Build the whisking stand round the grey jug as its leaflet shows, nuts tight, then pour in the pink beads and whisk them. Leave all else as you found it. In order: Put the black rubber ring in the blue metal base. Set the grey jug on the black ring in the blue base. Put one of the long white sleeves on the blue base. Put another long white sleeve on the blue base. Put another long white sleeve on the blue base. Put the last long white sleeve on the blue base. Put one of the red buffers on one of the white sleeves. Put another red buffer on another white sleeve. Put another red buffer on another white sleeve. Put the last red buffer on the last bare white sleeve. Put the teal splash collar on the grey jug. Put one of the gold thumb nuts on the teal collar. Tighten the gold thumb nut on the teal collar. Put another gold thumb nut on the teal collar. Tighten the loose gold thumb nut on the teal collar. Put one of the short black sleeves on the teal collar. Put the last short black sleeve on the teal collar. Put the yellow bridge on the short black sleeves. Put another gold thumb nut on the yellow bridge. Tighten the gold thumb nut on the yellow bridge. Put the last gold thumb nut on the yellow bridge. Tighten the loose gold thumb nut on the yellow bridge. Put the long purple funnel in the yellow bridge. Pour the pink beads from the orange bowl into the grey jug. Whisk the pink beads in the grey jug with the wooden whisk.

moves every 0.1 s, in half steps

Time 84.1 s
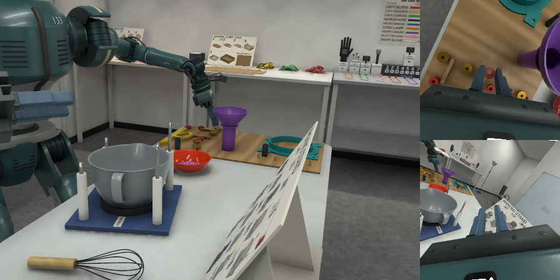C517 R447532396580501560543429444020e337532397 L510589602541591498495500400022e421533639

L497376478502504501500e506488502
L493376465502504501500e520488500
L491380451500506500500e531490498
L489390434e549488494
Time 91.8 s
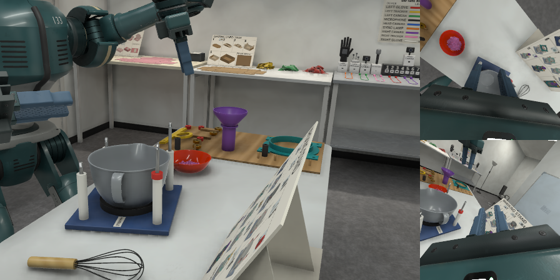C517 R447532396580500560543429444020e337532397 L489531482525597505524499403037e483488551

L527510635498460513500e511512623
L524520635498460513500
L522528634496460512500
L518534633494458511500
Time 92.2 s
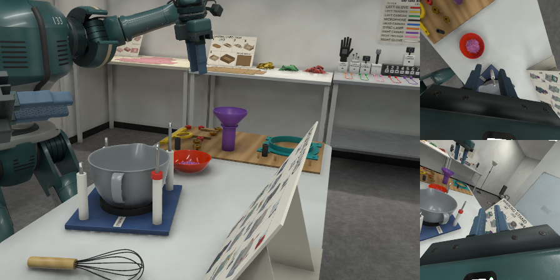C517 R447532396580501560543429444020e337532397 L494535510515599507551499414037e484493577

L515538631494458511500
L513540630494458511500
L512542628494460511500
L508544626493460510500
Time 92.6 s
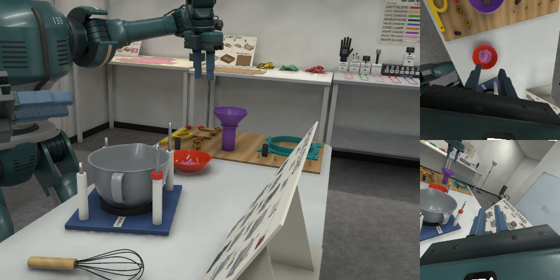C517 R447532396580501560543429444020e337532397 L497543537505600505574500433037e477505603

L505546624491460508500
L505548624491460506500
L505550621491460506500
L502552621491460506500
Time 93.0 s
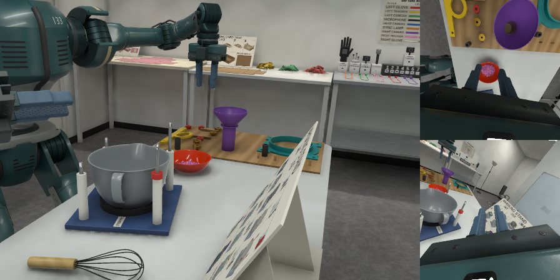C517 R447532396580501560543429444020e337532397 L499553564500600498591500458037e461518624

L501552623491462506500
L499554622490464503500e405554547
L498556620490464503500e407546538
L497556618490464503500e409524532
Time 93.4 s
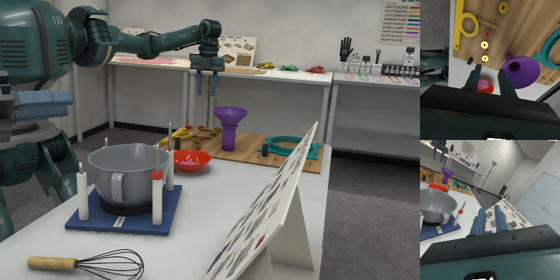C517 R447532396580501560543429444020e337532397 L499565589498599490599500484037e441529635

L494556618492466501500
L494558618493468500500
L492562618493470500500
L490564614493472500500e444520505
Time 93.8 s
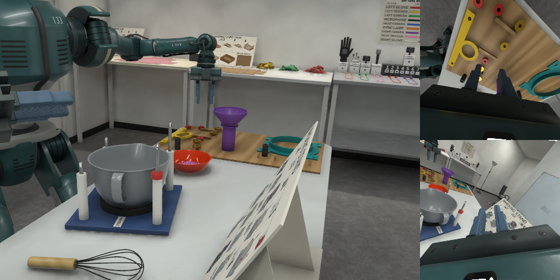C517 R447532396580501560543429444020e337532397 L498578615501599484600500507037e425531639

L488566613493474500500e454524501
L488568603494478498500e467524498
L486566592496482499500e480518497
L489556562e490514497
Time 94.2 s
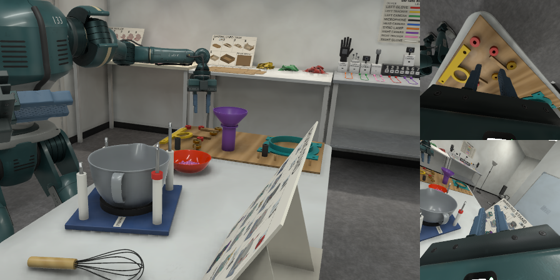C517 R447532396580501560543429444020e337532397 L496592636504598479598501522037e418536639

L495544534
L499524512501500498500
L500508503
hold
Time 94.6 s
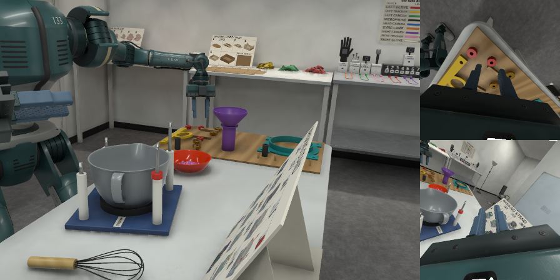C517 R447532396580501560543429444020e337532397 L495596639504598480598500522037e418537638

hold
L503510500
L504522498
L505536494
L506544492
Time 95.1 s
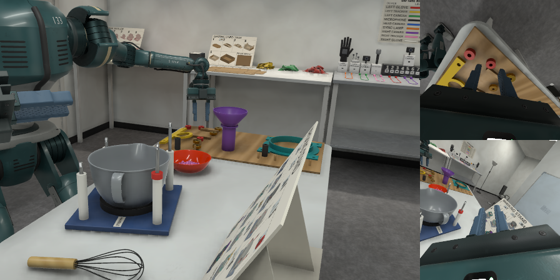C517 R447532396580501560543429444020e337532397 L496600638504598480598500522037e419538638

L505540494e506516495
L502530494
L500516497
hold
